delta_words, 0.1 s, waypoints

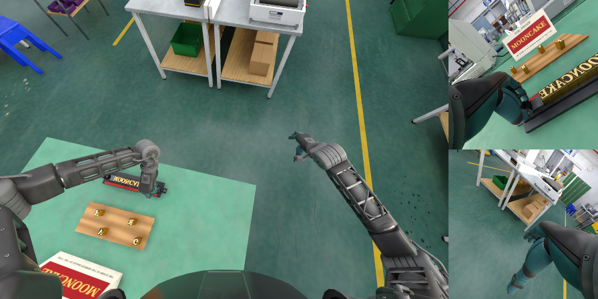R 331 664 263, 0 100 0, 0 0 100, 96, tips 15 -12 123, 21 106 124, 4 106 125, -13 107 122. L -332 719 88, -1 100 -9, 22 9 97, 18, tips 20 -30 124, 24 -64 125, 5 -62 125, -10 -42 57. Camera 1564, 0 93 36, 100 0 0

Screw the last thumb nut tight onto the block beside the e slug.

R left 1 tipaway 0 L left 2 cw 5 close 15t498470487i497516494m500513493r500500500
